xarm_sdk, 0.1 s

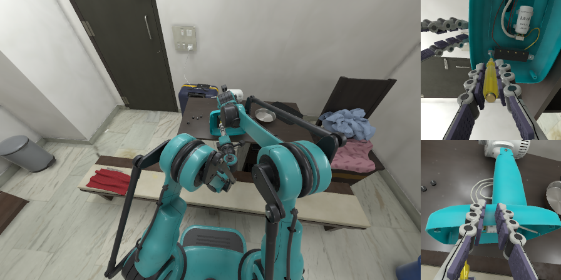R 769 -22 213, 72 -4 -70, -4 -100 2, 17. L 657 -6 158, 98 17 -11, -5 -33 -94, 14. Camera 50 7 766, 64 6 -77, 9 -100 0
right.set_servo_cartesian([768.9, -22.0, 213.0, 178.0, -45.9, -0.8])
right.set_gripper_position(124)
left.set_servo_cartesian([656.9, -5.7, 157.5, -96.9, -18.5, -78.0])
left.set_gripper_position(105)

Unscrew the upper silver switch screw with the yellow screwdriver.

right.set_servo_cartesian([769.0, -22.0, 210.2, 178.4, -45.4, -1.2])
right.set_gripper_position(126)
left.set_servo_cartesian([648.8, -6.6, 158.8, -96.9, -18.5, -78.0])
left.set_gripper_position(0)
